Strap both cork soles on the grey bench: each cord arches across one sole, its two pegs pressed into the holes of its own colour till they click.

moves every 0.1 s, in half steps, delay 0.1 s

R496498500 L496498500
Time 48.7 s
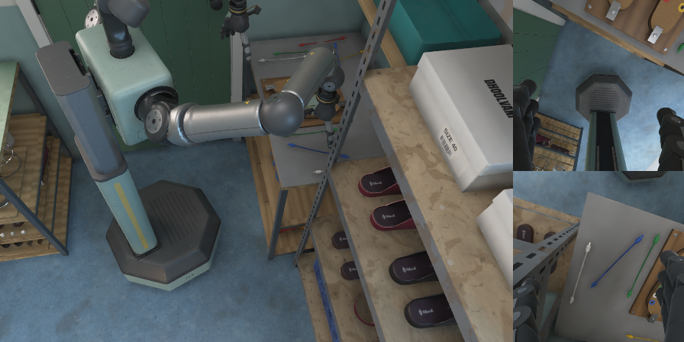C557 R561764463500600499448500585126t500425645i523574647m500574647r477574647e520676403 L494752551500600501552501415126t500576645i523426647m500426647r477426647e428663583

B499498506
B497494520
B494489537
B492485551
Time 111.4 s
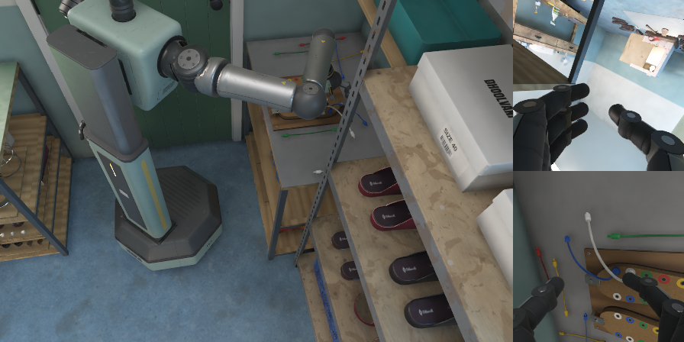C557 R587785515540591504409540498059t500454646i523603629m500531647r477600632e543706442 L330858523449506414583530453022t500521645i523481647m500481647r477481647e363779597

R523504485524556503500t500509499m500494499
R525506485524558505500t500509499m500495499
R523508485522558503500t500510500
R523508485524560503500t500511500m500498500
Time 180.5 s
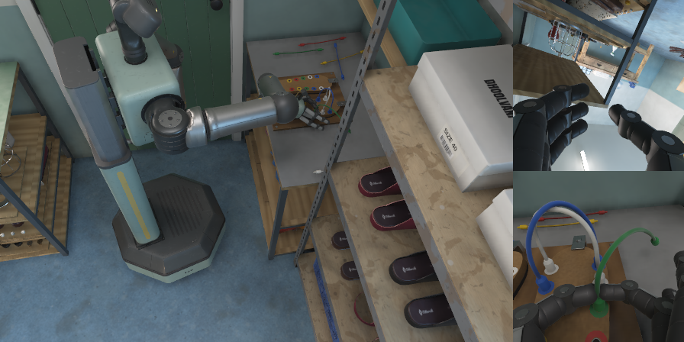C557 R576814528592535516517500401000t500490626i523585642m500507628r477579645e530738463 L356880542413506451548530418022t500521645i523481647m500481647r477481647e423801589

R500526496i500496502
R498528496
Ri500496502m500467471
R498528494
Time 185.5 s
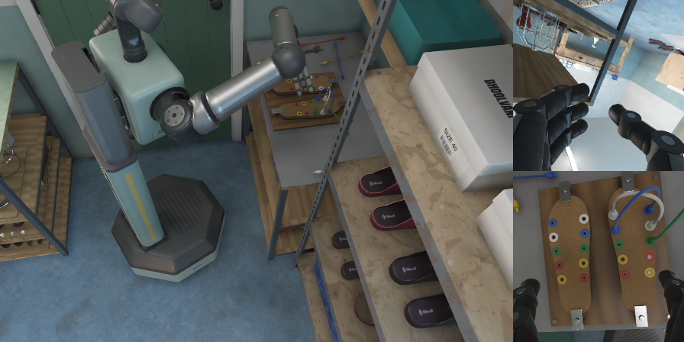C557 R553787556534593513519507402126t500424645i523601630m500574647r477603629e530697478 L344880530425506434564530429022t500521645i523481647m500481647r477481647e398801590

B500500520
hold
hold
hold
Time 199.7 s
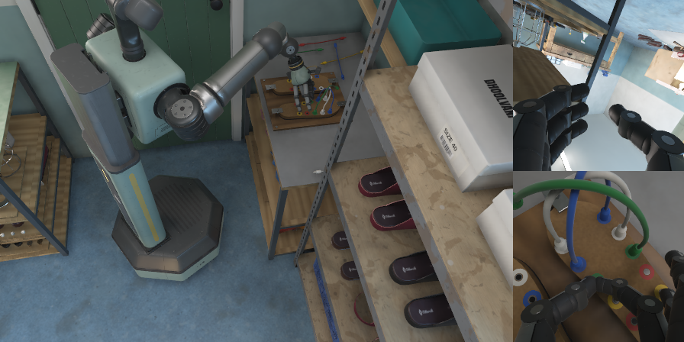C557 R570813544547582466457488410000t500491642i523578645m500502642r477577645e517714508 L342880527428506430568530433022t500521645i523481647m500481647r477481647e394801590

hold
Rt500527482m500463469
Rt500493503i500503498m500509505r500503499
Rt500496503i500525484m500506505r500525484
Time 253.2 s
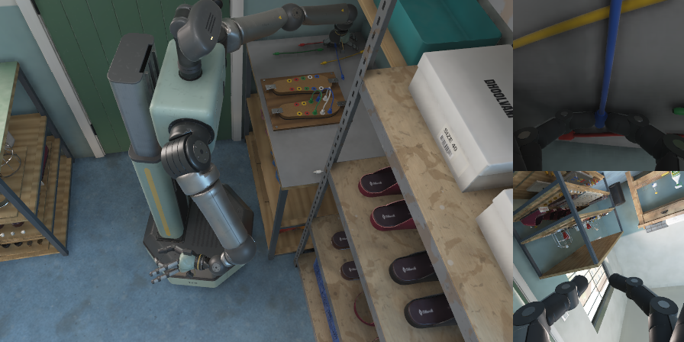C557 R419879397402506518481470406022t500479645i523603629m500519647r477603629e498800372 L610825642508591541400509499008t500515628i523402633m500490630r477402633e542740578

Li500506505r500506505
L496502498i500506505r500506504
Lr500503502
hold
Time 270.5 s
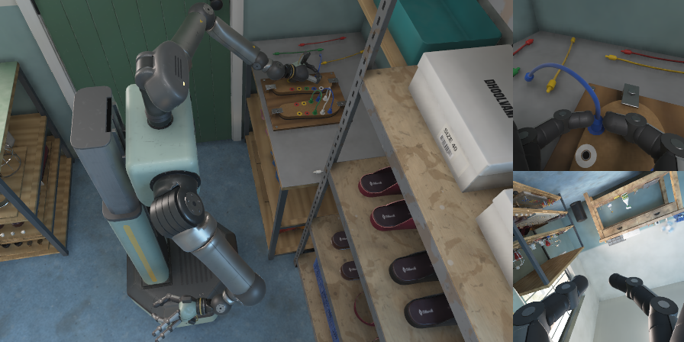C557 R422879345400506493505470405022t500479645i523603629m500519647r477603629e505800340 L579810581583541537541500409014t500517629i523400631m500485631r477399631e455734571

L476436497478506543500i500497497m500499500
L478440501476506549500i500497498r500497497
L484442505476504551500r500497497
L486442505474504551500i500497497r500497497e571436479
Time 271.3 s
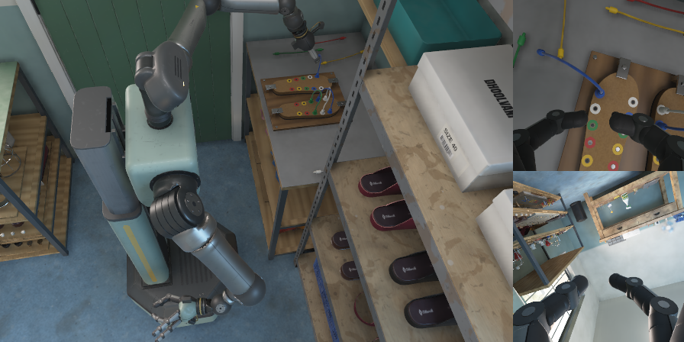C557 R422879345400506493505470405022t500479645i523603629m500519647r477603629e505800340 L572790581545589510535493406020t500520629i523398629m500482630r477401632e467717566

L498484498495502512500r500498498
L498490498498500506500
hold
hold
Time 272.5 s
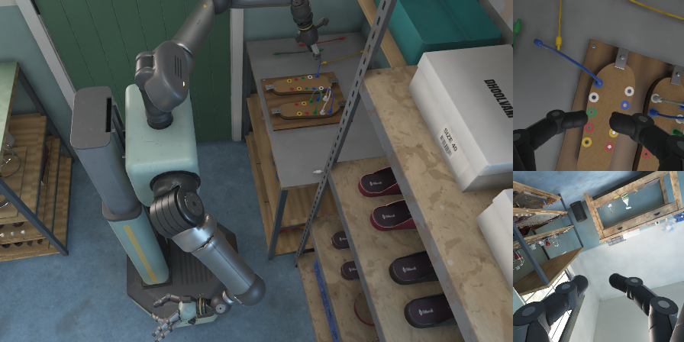C557 R422879345400506493505470405022t500479645i523603629m500519647r477603629e505800340 L572787581535594505535492407020t500520629i523398629m500482630r477397629e474713562

L508486462490474506500
L517480439484458505500
L521480421480444505500
L524482411480436501500
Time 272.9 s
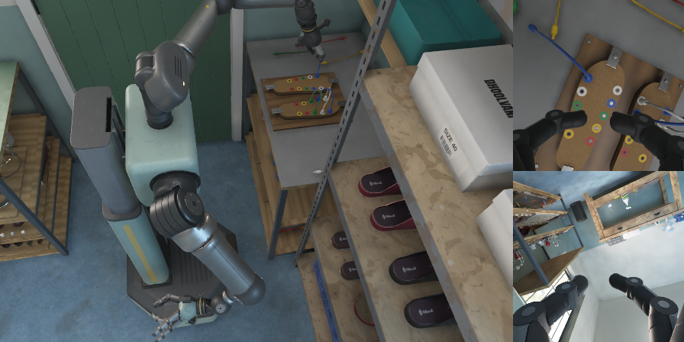C557 R422879345400506493505470405022t500479645i523603629m500519647r477603629e505800340 L575784572531595504557485419022t500521629i523398629m500481631r477397629e480712559

L526486411482434495500e525490483
L526490411482434491500e523486483
L528494409482432489500e525492481
L530498409483432487500
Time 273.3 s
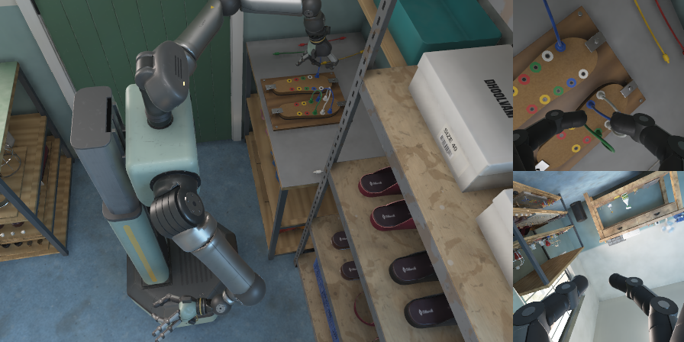C557 R422879345400506493505470405022t500479645i523603629m500519647r477603629e505800340 L581782552533594507587473459022t500521629i523398629m500481631r477397629e485710555

L530502411483436485500
L532506411481434483500
L534510411481434481500
L536516411481438481500
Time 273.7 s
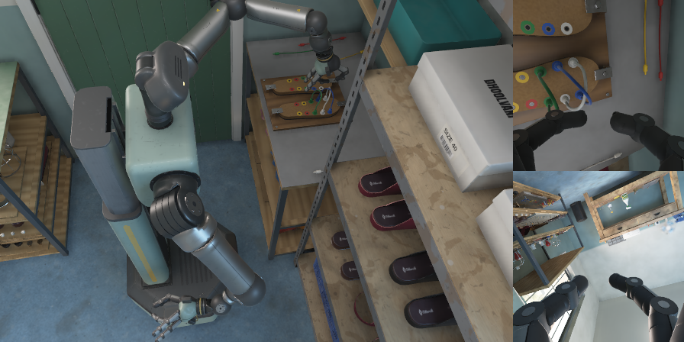C557 R422880345400506493505470405022t500479645i523603629m500519647r477603629e505800340 L588783533539591512591459508022t500521629i523398629m500481631r477397629e493712550

L538522412479438481500
L540530414477440481500
L544536414477440481500
L544544416475444483500e559528434
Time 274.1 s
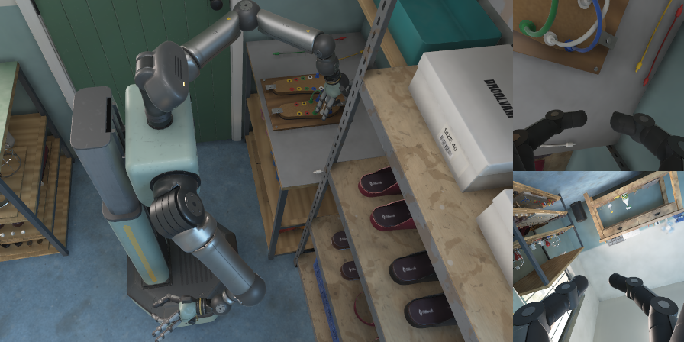C557 R422880344400506493505470405022t500479645i523603629m500519647r477603629e505800340 L597788514546587517570453553022t500521629i523398629m500481631r477397629e506717539

L546550416473448485500
L548558416471450487500
L548562418468454489500
L547566422466458493500
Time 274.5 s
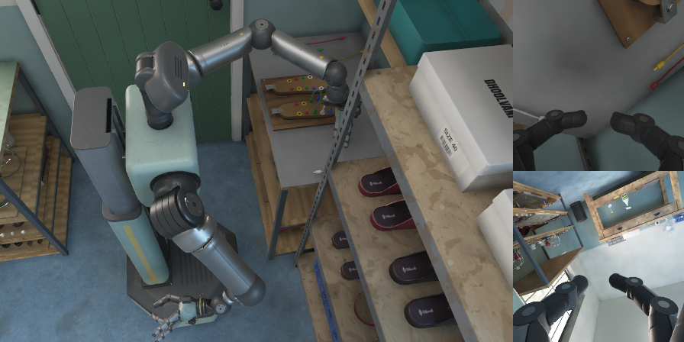C557 R422880344400506493505470405022t500479645i523603629m500519647r477603629e505800340 L607798498548586518542459581022t500521629i523398629m500481631r477397629e514723528

L545568424464462496500
L543564426462466500500
L539558428458468504500
L531540437460474506500
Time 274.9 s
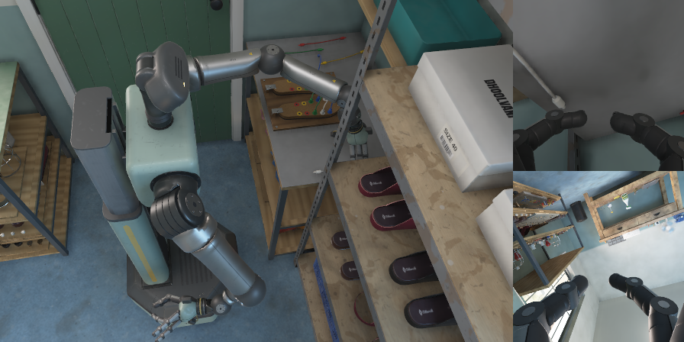C557 R422880344400506493505470405022t500479645i523603629m500519647r477603629e505800340 L619815479545589507512487598022t500521629i523398629m500481631r477397629e523738507

L522526447464480506500
L514508465472488505500
L505500478480494503500
L500494490490498500500
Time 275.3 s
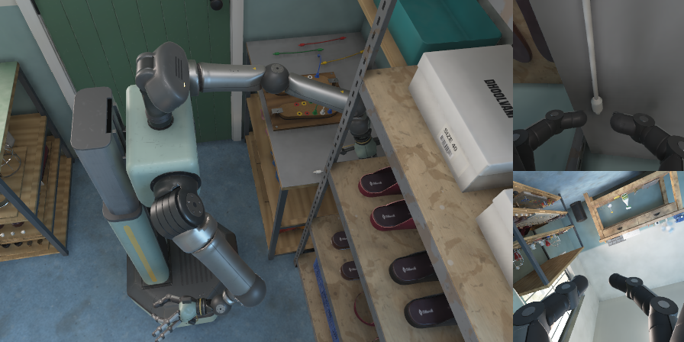C557 R422880344400506493505470405022t500479645i523603629m500519647r477603629e505800340 L623820468541591492499509600022t500521629i523398629m500481631r477397629e524742498

L496496498496500500500
L496498502
hold
hold
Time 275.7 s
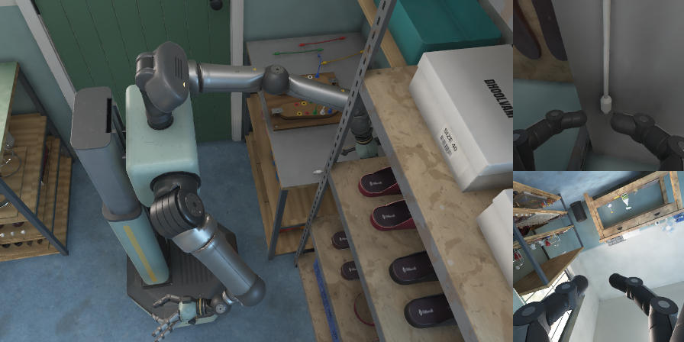C557 R422880344400506493505470405022t500479645i523603629m500519647r477603629e505800340 L624820467540591488498514599022t500521629i523398629m500481631r477397629e525742498

hold
hold
L496498504
L494498506
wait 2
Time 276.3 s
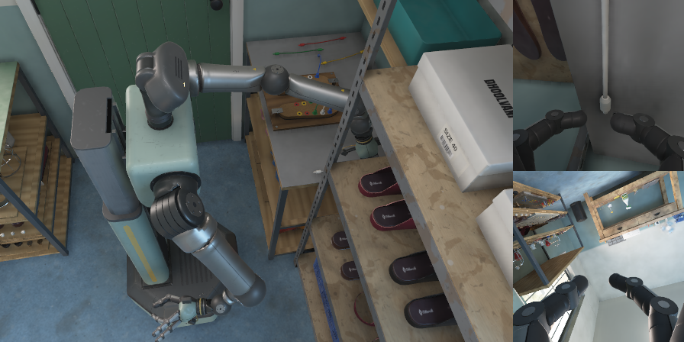C557 R422880344400506493505470405022t500479645i523603629m500519647r477603629e505800340 L623820467540591488498514599022t500521629i523398629m500481631r477397629e524742499

hold
L498498502
L500502504
L502506504500498498500
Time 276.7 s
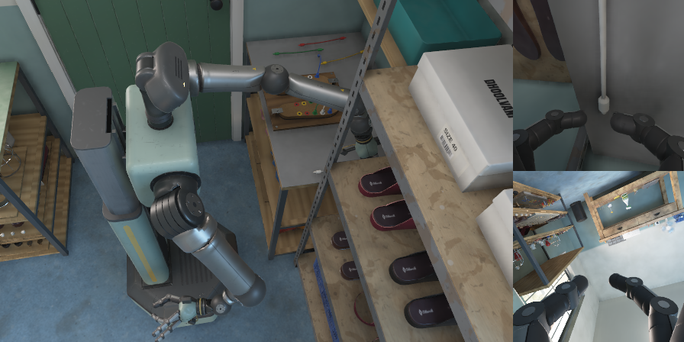C557 R422880344400506493505470405022t500479645i523603629m500519647r477603629e505800340 L624820468540591488498514599022t500521629i523398629m500481631r477397629e524742498

L504508504
L502506506
L500506504
L498508502
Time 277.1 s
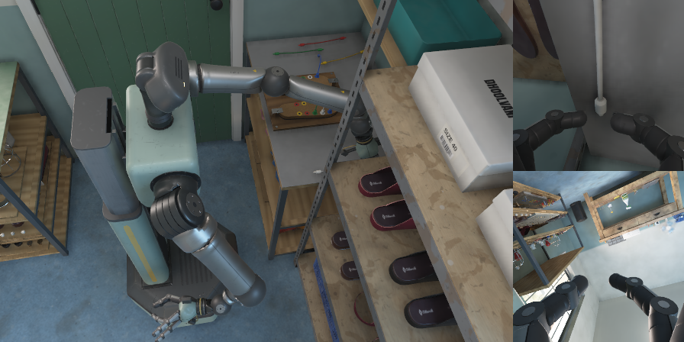C557 R422880344400506493505470405022t500479645i523603629m500519647r477603629e505800340 L625822469541590488497514599022t500521629i523398629m500481631r477397629e525743496

L496510500
L496510502
L496510502
L496508502
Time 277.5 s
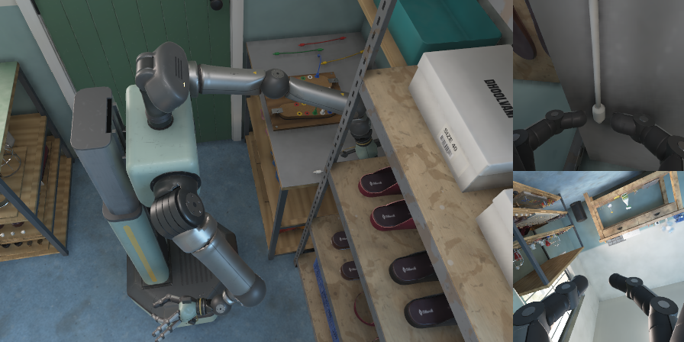C557 R422880344400506493505470405022t500479645i523603629m500519647r477603629e505800340 L625824468541590488497514599022t500521629i523398629m500481631r477397629e525744496

L496508502
L496510502
L496498500
Lt500501502
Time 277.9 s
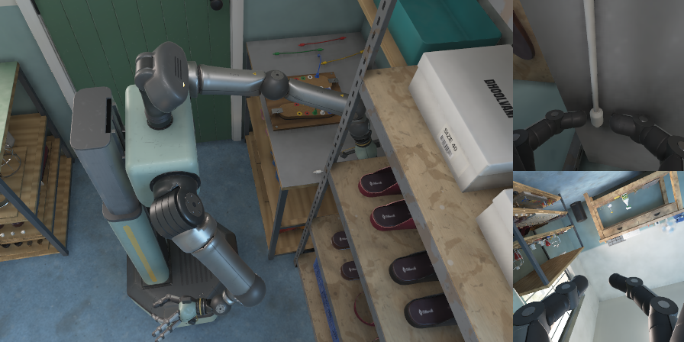C557 R422880344400506493505470405022t500479645i523603629m500519647r477603629e505800340 L625825469541590489497514599021t500520628i523398629m500481631r477397629e524745495

hold
hold
L496498502
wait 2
Lt500501501
L494500502t500499501m500502500
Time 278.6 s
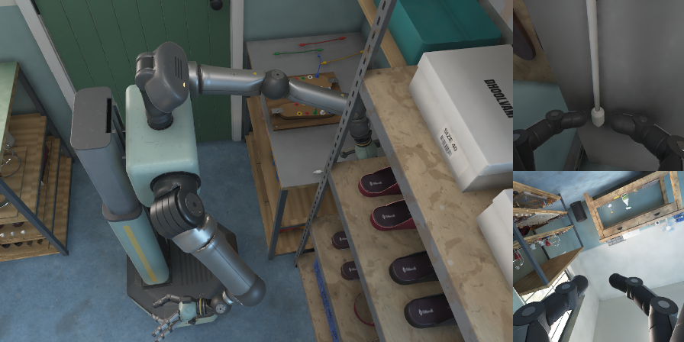C557 R422880344400506493505470405022t500479645i523603629m500519647r477603629e505800340 L625825468541590489497514599022t500520629i523398629m500481631r477397629e524745495

Lt500495500m500505500
hold
Lm500505500
Lt500497500m500505500
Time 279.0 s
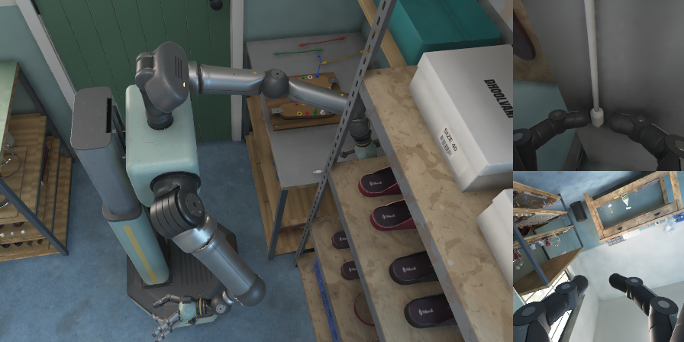C557 R422880344400506493505470405022t500479645i523603629m500519647r477603629e505800340 L624825469541590489497514599014t500517629i523398629m500485631r477397629e524745496

Lt500497500m500505500
Lt500497500m500499500
Lt500496500m500499500
Lt500501499m500502499
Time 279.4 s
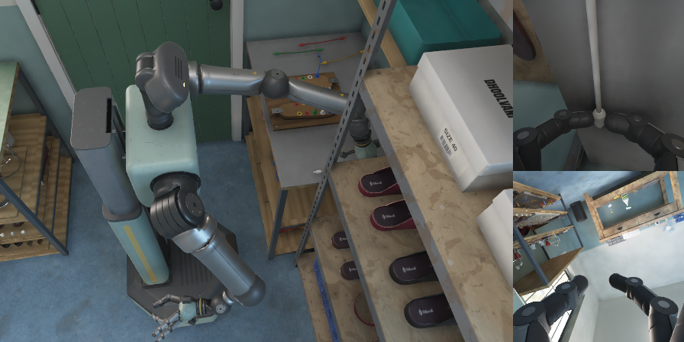C557 R422880344400506493505470405022t500479645i523603629m500519647r477603629e505800340 L624825468541590488497514599009t500514629i523398629m500488631r477397629e524745496

Lt500500499i500503503m500506498r500503503
Lt500500499i500506505m500508497r500506505
Lt500498499
L496500502i500506505m500505498r500506505
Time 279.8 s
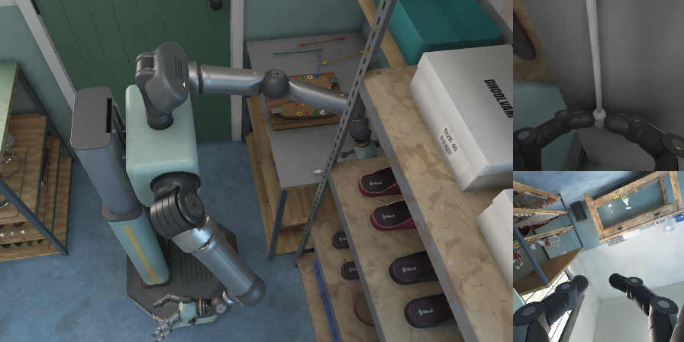C557 R422880344400506493505470405022t500479645i523603629m500519647r477603629e505800340 L624825468541590488497514599008t500515629i523399631m500489630r477399631e524745496

L496502502i500506505r500506505
L496504502i500507505r500507505
Li500505504
hold
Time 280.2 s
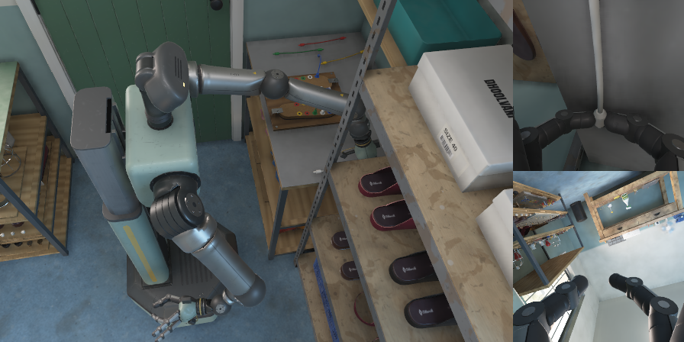C557 R422880344400506493505470405022t500479645i523603629m500519647r477603629e505800340 L624825468541590489497514599007t500515629i523408638m500490630r477408638e524745496

Li500502501r500504502
Li500501500r500505503
Lt500495497i500498499m500508496r500504502
Lt500487492i500500499m500519487r500501501
L494502504t500480485i500502501m500530475r500501500
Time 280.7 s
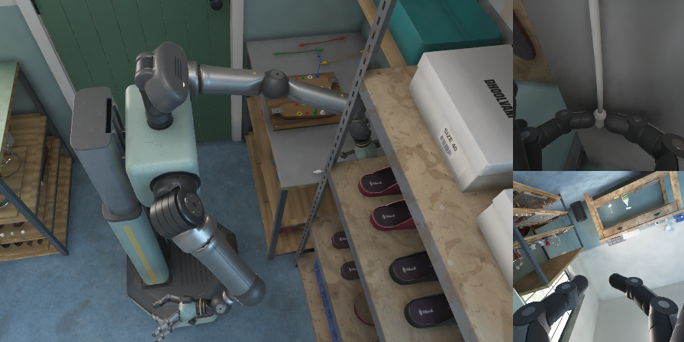C557 R422880344400506493505470405022t500479645i523603629m500519647r477603629e505800340 L625825468541590489497514599007t500515628i523409638m500490630r477414641e524745496

L489488520498498498500t500476481i500504502m500534468r500503502
L484470539498496496500t500476481i500507504m500535468
L477442559504502494500i500507504m500534470r500505503
L471422571510510492500t500479483i500507504m500530475r500505503
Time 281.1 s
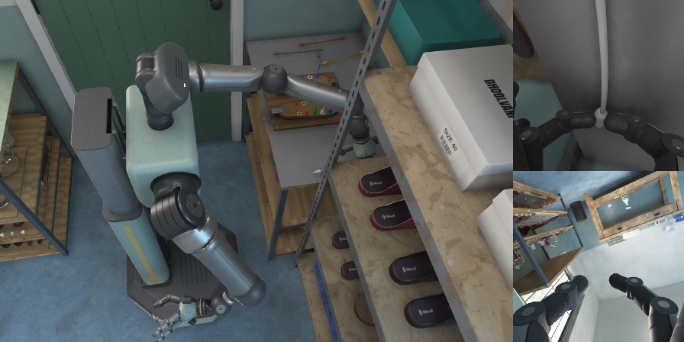C557 R422880344400506493505470405022t500479645i523603629m500519647r477603629e505800340 L623822474543590489496514599006t500514630i523414641m500490630r477416643e522743510

L469414575518518489500t500481486i500507504m500526480r500506503
L467412577524524489500t500483487i500507503m500524482r500504501
L467414575528526489500t500481485i500504502m500527478r500501500
L469414575530528489500t500479483m500530475r500500499
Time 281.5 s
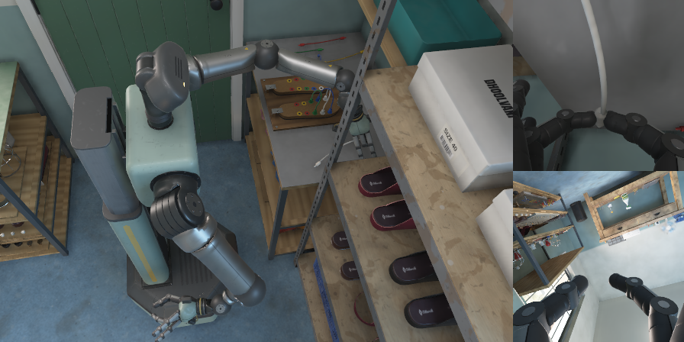C557 R422880344400506493505470405022t500479645i523603629m500519647r477603629e505800340 L616803490549587496511499599006t500514630i523422646m500490631r477423646e514734529

L467416577532530489500i500501500r500501500
L467420577534530491500e458448552
L465422579536532492500t500481485i500502500m500526479r500503501
L465424577538532492500t500484488i500503501m500522484r500504502
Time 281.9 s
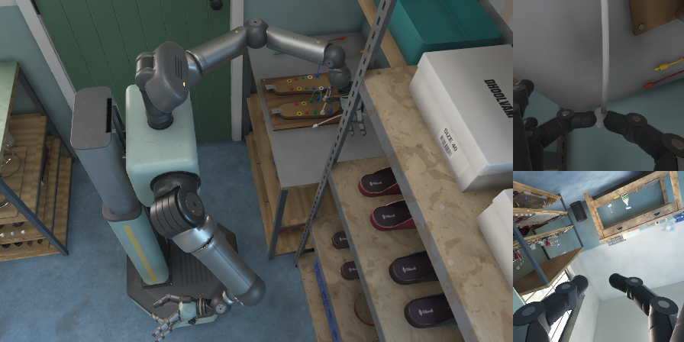C557 R422880344400506493505470405022t500479645i523603629m500519647r477603629e505800340 L610786507556583506531473591006t500514630i523424646m500490631r477423645e504723542

L465430581540534492500t500487490i500501500m500519487r500502501
L465436581542534492500i500499500r500499500
L460440584544534494500t500485490i500498499m500521486
L460446584546532494500t500487491i500497499m500519488r500498499
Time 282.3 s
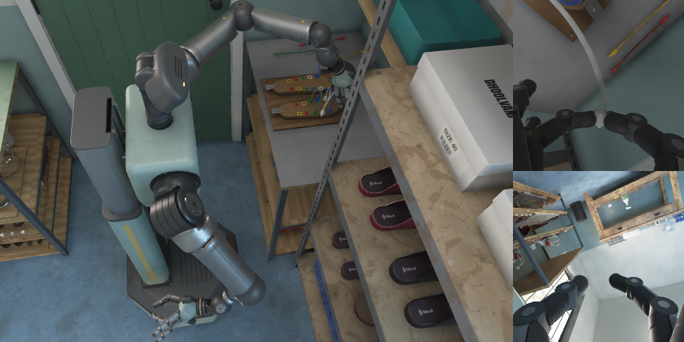C557 R422880344400506493505470405022t500479645i523603629m500519647r477603629e505800340 L603773523562577514548449572006t500514629i523426646m500490631r477426646e495718550

L460454584548532494500t500485490m500521486r500498499
L458460586548534494500t500483487m500524481e428494543
L456466588550532496500t500481485m500527478
L454472592552532496500t500479483m500530474
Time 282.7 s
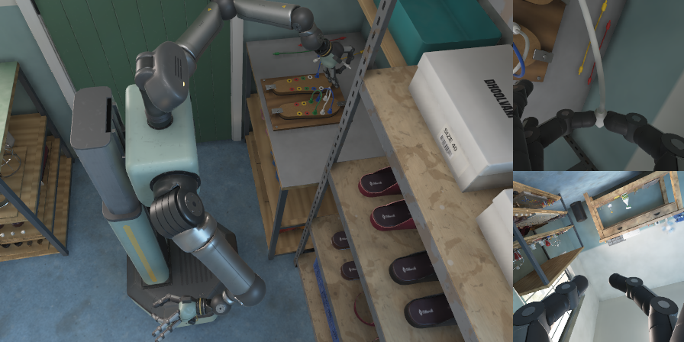C557 R422880344400506493505470405022t500479645i523603629m500519647r477603629e505800340 L594762544571566524560426530006t500514630i523423645m500490631r477423645e475716563

L454482592554530496500t500477481m500532470
L454492592554528496500t500475478m500535466
L454504594554526498500
L452516592554524500500
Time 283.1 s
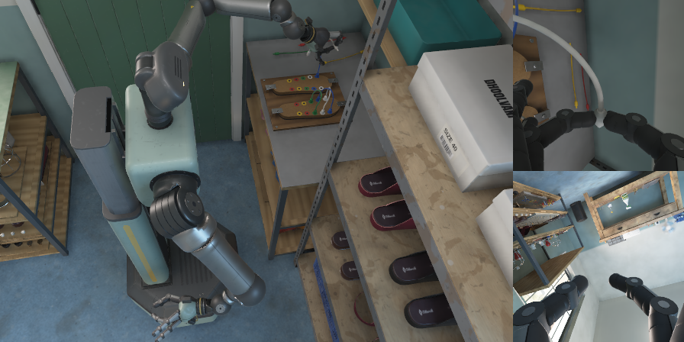C557 R422879345400506493505470405022t500479645i523603629m500519647r477603629e505800340 L584759565578554532560421486006t500514630i523423645m500490631r477423645e455723570

L452536590550522502500
L456554584546518502500
L463578570538512504500
L470594555532508507500
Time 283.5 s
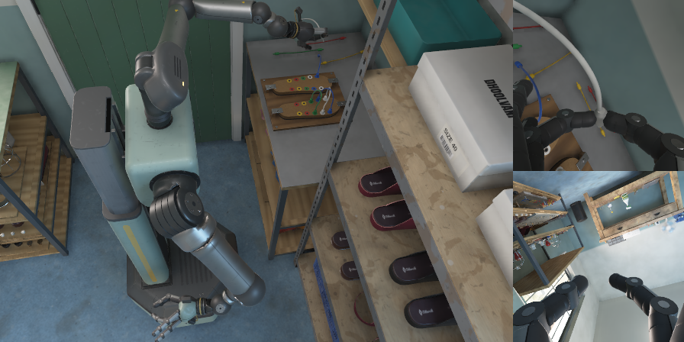C557 R422879345400506493505470405022t500479645i523603629m500519647r477603629e505800340 L576766582582544537557432454006t500514630i523423645m500490631r477423645e442730572

L483604531528506511500
L496612510529504515500t500477480i500501501m500532471r500501500
L511604484537506520500t500480483i500504502m500528476r500504502e560506499
L517594469545508524500t500483487i500506502m500524482r500506502e580502495
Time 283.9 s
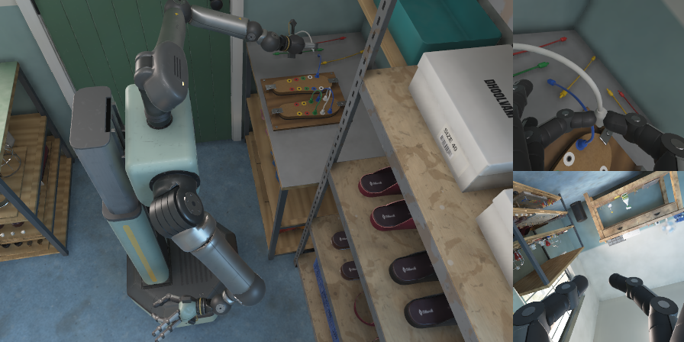C557 R422879345400506493505470405022t500479645i523603629m500519647r477603629e505800340 L572792590579543543560452436006t500514630i523423646m500490631r477424645e444734572

L515576467541506524500t500486490i500503501m500519487r500504502
L509560474531502517500t500487490r500499500
L503546482520500507500i500497499r500497499
L500532490508500498500i500496498r500496498
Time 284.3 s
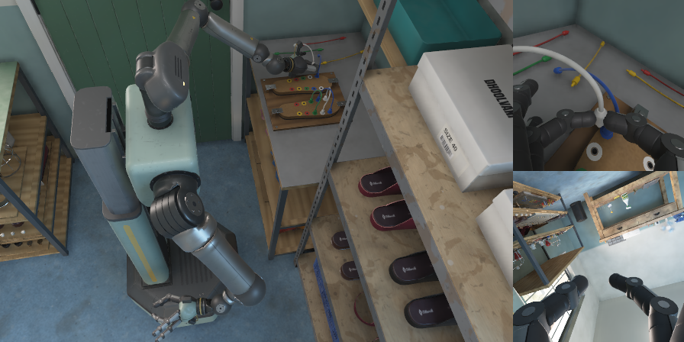C557 R422880344400506493505470405022t500479645i523603629m500519647r477603629e505800340 L575808584575541552563481425006t500514630i523427647m500490631r477426647e457736570

L498516496
hold
hold
hold
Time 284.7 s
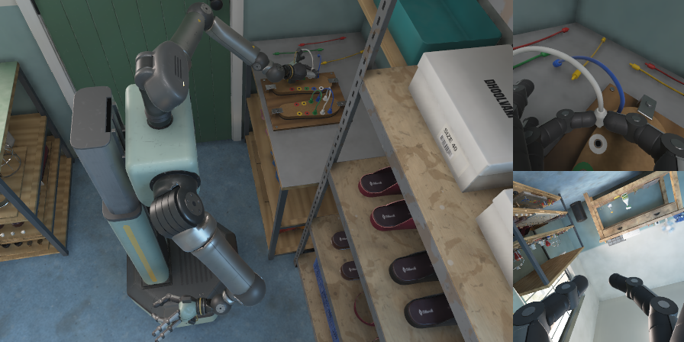C557 R422879345400506493505470405022t500479645i523603629m500519647r477603629e505800340 L575811584575539553563481424006t500514630i523424645m500490631r477423645e458737570

hold
L500498496
L502496494
hold
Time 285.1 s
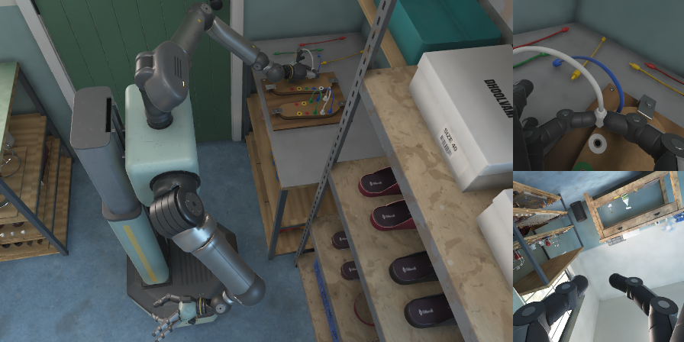C557 R422879345400506493505470405022t500479645i523603629m500519647r477603629e505800340 L575812584575539553563481424006t500514630i523423645m500490631r477423645e459737570

hold
hold
hold
hold
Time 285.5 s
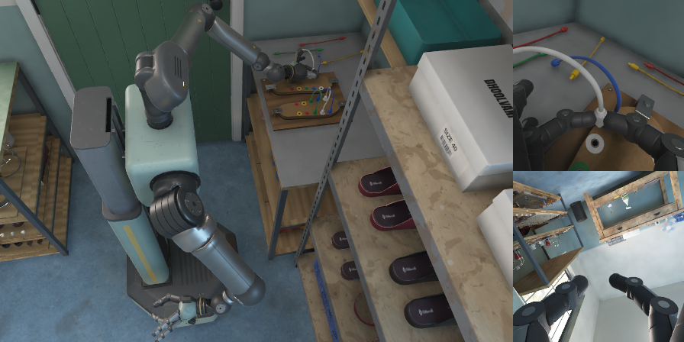C557 R422879345400506493505470405022t500479645i523603629m500519647r477603629e505800340 L575811583575539553563481424006t500514630i523423645m500490631r477423645e459737570

hold
L498498498502500500500i500499500m500518488r500499500
L494500494508500502500t500487491m500517489
L492500490514500507500t500488491
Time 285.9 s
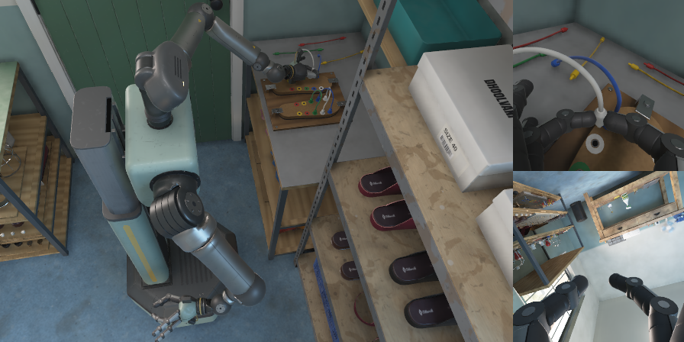C557 R422879345400506493505470405022t500479645i523603629m500519647r477603629e505800340 L575811583575539553563482424006t500514630i523423645m500490631r477423645e459737570

L490500490516500509500
L492500490516500507500m500516489
L493500488514500507500t500488492
L491500488514500507500
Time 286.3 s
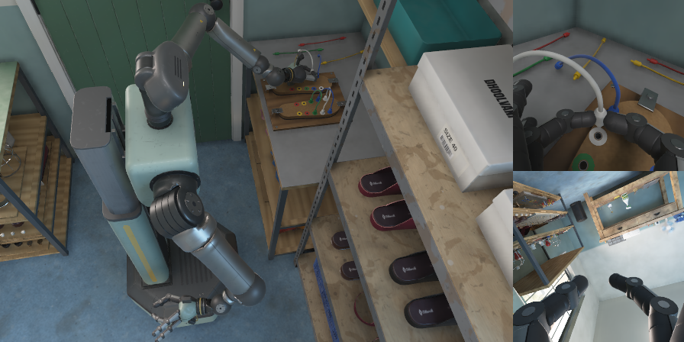C557 R422879345400506493505470405022t500479645i523603629m500519647r477603629e505800340 L573812582573537557563494423006t500514629i523422645m500490631r477422645e461737569

L492502492512500507500
L496506496
L498506498502500500500
L498508498
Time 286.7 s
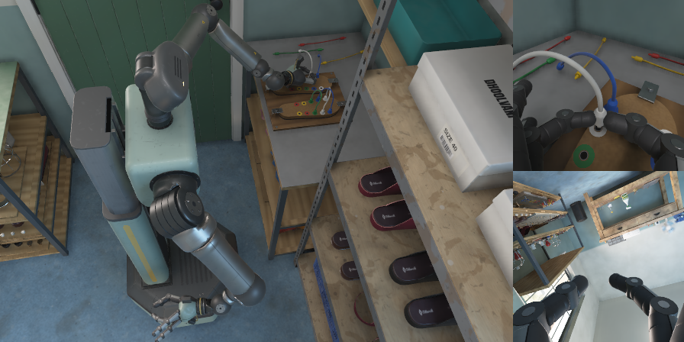C557 R422880345400506493505470405022t500479645i523603629m500519647r477603629e505800340 L572813580572536560563502423006t500514630i523422645m500490631r477422645e463737569

L498508498
L498508498t500488491m500518488
L498512498t500486490m500521486
L498512498t500484488m500524482
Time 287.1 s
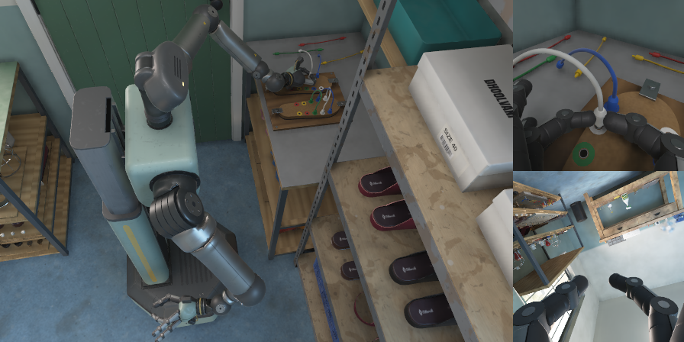C557 R422880344400506493505470405022t500479645i523603629m500519647r477603629e505800340 L572814580572535560563501423006t500514629i523422645m500490632r477422645e464738568

L496510498t500482487m500527479
Lt500481485m500529475
Lt500479484m500531472
hold
